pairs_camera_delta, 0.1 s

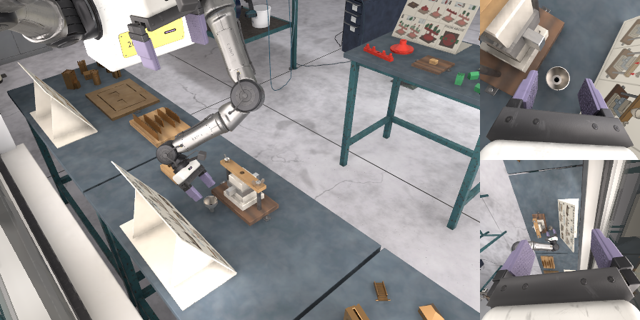R -109 -188 684, 19 78 60, -70 53 -47, 94. L -124 102 1392, 66 74 11, -51 55 -66, 68. Base. Camera 1016, -6 -79 -61

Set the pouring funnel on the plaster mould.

R: position x=+0 y=+0 z=+0 | L: position x=-1 y=+1 z=+1 rotation rx=-0.3 ry=+0.3 rz=+0.1 | base forward=+0 left=+0 turn_left=+0.0
